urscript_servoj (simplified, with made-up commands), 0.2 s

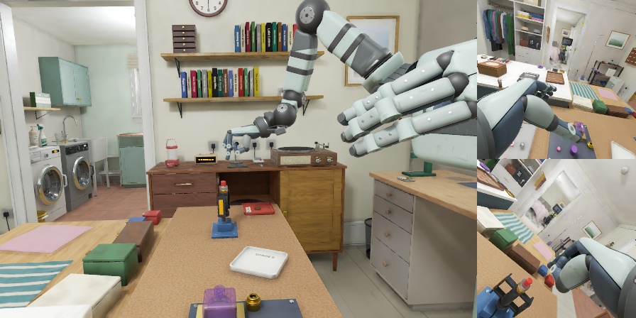R joints 143 20 -41 129 -54 39 -43, 481 -378 224, 45 1 -89, 88 -15 45, 0, tips 18 37 68, 15 40 105, 5 37 62, -9 33 55. L joints 130 103 68 143 39 6 -9, 418 221 330, 29 -83 -48, -95 -30 -4, 81, tips 13 10 103, 18 -89 104, 3 -89 105, -11 -90 102. Torso joints 780. Base. Camera 593 450 338, -17 -98 -14, -99 17 -2
right: servoj([2.4996, 0.3460, -0.7199, 2.2547, -0.9493, 0.6744, -0.7549])
right: rq_move(255)
right: set_thumb([0.018, 0.037, 0.068])
right: set_index([0.015, 0.040, 0.105])
right: set_middle([0.005, 0.037, 0.062])
right: set_ring([-0.009, 0.033, 0.055])
left: servoj([2.2655, 1.7975, 1.1874, 2.5004, 0.6849, 0.1062, -0.1536])
left: rq_move(0)
left: set_thumb([0.013, 0.010, 0.103])
left: set_index([0.018, -0.089, 0.104])
left: set_middle([0.003, -0.089, 0.105])
left: set_ring([-0.011, -0.090, 0.102])
set_torso([0.780])
set_base([0.000, 0.000, 0.0000])

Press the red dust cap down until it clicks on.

right: servoj([2.5150, 0.3384, -0.7291, 2.2677, -0.9503, 0.6666, -0.7564])
right: set_thumb([0.019, 0.038, 0.069])
left: servoj([2.2645, 1.7942, 1.1849, 2.4978, 0.6823, 0.1076, -0.1545])
